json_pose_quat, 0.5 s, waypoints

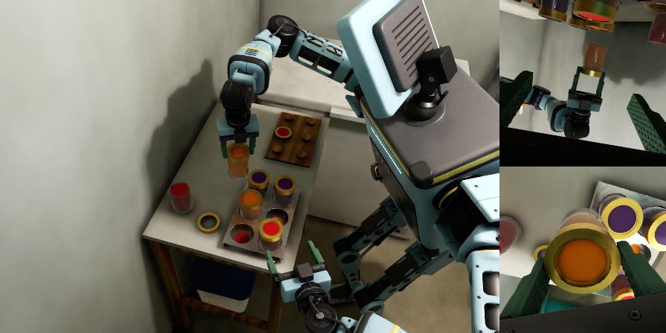R 507 -188 226, 1 -1 -100, -100 3 -1, 70. L 449 150 194, 2 -98 -20, 100 2 0, 100. Base. Camera 666 602 1054, -16 -65 -74, -97 23 1
{"right": {"position": [0.507, -0.188, 0.226], "rotation": [0.001, -0.696, 0.718, -0.005], "gripper": 0.070}, "left": {"position": [0.449, 0.150, 0.194], "rotation": [0.453, 0.541, 0.554, -0.442], "gripper": 0.100}, "base": [0.000, 0.000, 0.000]}

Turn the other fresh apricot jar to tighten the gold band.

{"right": {"position": [0.481, -0.114, 0.249], "rotation": [-0.001, -0.973, 0.230, -0.006], "gripper": 0.058}, "left": {"position": [0.459, 0.016, 0.193], "rotation": [0.461, 0.531, 0.563, -0.433]}}
